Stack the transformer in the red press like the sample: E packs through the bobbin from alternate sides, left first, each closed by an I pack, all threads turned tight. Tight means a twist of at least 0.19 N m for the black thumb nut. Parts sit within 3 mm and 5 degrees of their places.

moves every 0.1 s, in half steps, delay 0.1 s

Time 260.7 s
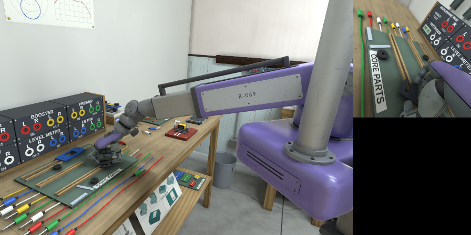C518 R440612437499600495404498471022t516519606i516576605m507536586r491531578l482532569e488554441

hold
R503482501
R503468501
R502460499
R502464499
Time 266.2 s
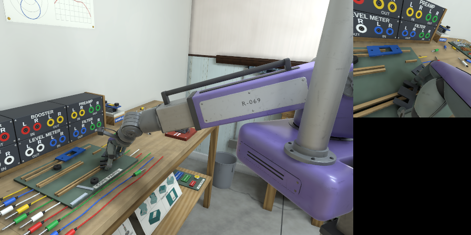C518 R441609438468594489468500595032t516511622i515580623m507536586r492531578l482532570e492555414

Rt499509499i501489500m500498496l502499496
R501500502t499510499i501489500m500498496r500499496
R501486502m500498496r500499496l502499496
R501470502m500499496r500499496l501499496
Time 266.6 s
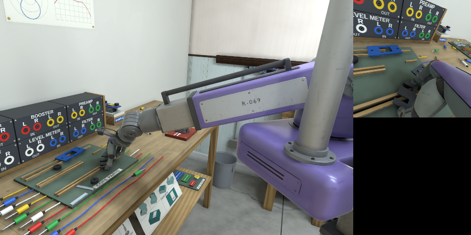C518 R441609438468594489468500595030t516511622i515578623m507534582r492530575l483531566e492555414

R502460499i501489499m500499496r500499496l501499496
R502464499t501510499m500499496r500499496l501500496
R503476501m500499496r500499496
Rm500499496r500499496l500500498
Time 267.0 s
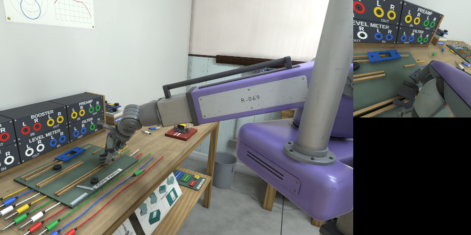C518 R441603438468594489468500595029t515511622i515578623m507532577r492529570l484530561e493550413

Rm500499496r500499496l500500498
R500498500
Rm500501498r500500496l500501499
hold
R503494501m500501498l500501499
R503476501
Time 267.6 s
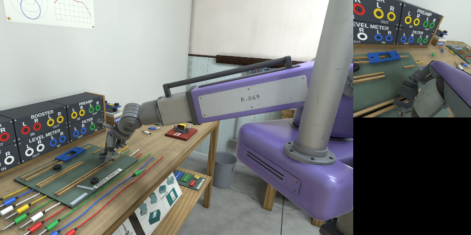C518 R441602438468594489468500595029t515511623i515578623m507532571r492528565l483531557e493549413

R503452503
R514428516500498500500
R528420537498492501500
R546440562499486503500
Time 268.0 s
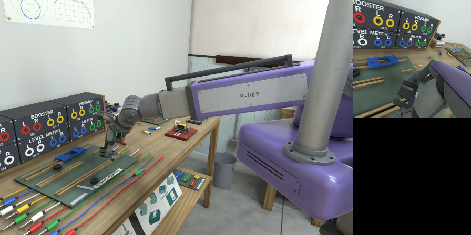C518 R442594440468594489468500595029t515511623i515578623m507532570r492528564l483531556e494542414

R558468583501482502500
R565490591501480502500
R568496594500480500500t502510498r499501498
R568498594500480500500
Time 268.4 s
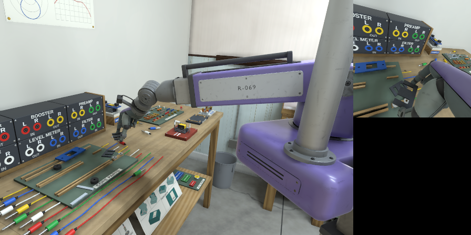C518 R452586454469594485457500590029t515511623i515578623m507532570r492528564l483531556e506535428

R569498596500480500500
R569498596500480500500
R568498592500480500500
R568498594500480500500
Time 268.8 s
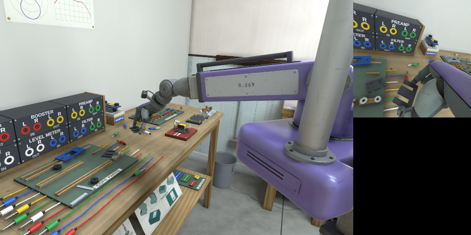C518 R466586472471594480445501584028t517512622i515579623m507532570r492529564l483531556e519535446

R568498594500480500500
R568498594502478499500
R568498592502478499500
R568500592500478500500t499509499
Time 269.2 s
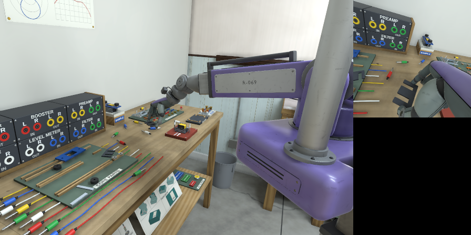C518 R479586490474593476434501575028t517512622i515579623m507532570r492529564l483531556e530535465

R566500593500480500500
R567498595500480500500
R568498594500480500500
R568498594500480500500
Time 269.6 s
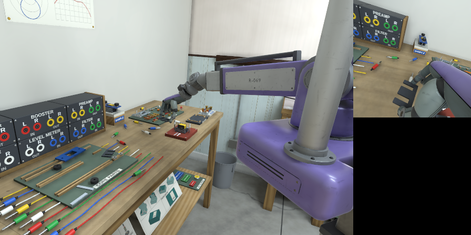C518 R493586508477593472424501565029t516512622i515579623m507532570r492529564l483531556e541536485

R568498592499480498500
R568498592499480498500
R566502589500480500500
R558518579500482500500
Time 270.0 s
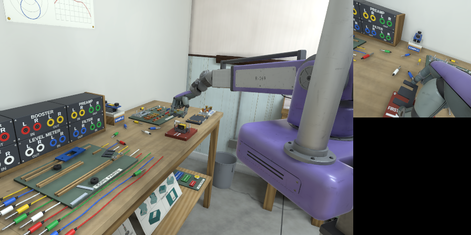C518 R507586526482593469416501554029t516512622i515579623m507532570r492529564l483531556e551536507

R547536564500486500500
R530554540499490498500
R516562520
R506560506
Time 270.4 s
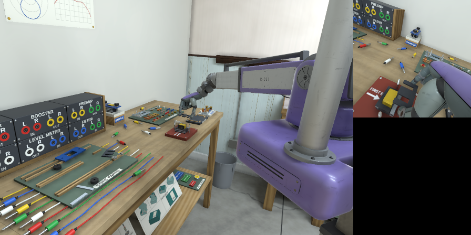C518 R517593539485593467410501545029t516512622i515579623m507532570r492529564l483531556e558542523

R503548501
R502526499
R502508499
hold
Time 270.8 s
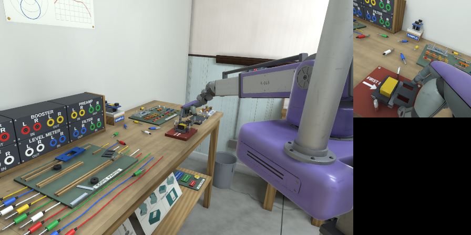C518 R517603540485593466410502544029t516512622i515579623m507532570r492529564l483531556e558551524

hold
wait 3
R501496496
hold
R501498497
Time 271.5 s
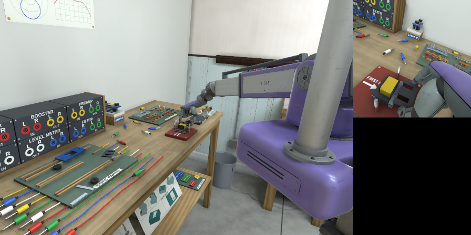C518 R517603540486593467410502544029t516512622i515579623m507532570r492529564l483531556e558551524

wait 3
R501498497501498502500
R500502494
R498502490
R497502486500498500500
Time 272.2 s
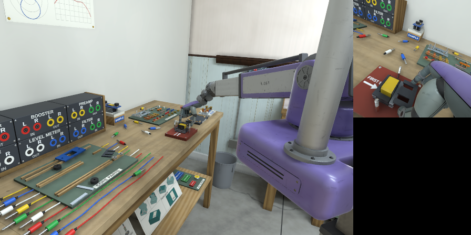C518 R517603540485593467410501543029t516512622i515579623m507532570r492529564l483531556e558551524

R497498486
R497498486
R495498487
R495498487
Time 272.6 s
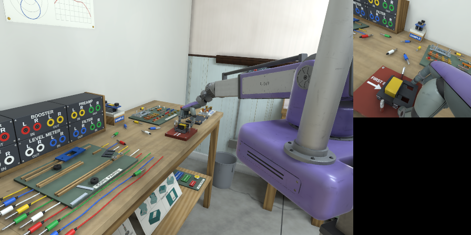C518 R516604537486593467409501542028t516512622i515579623m507532570r492529564l483531556e558552522

R498498488
R498496488
R497498486
R497498486
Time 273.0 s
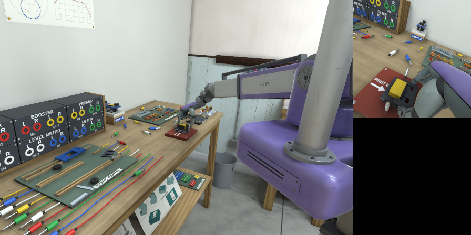C518 R515604535486593467409501542029t516512622i515579623m507532570r492529564l483531556e557552520

R498498488
R496496489
R495498487
R498500490
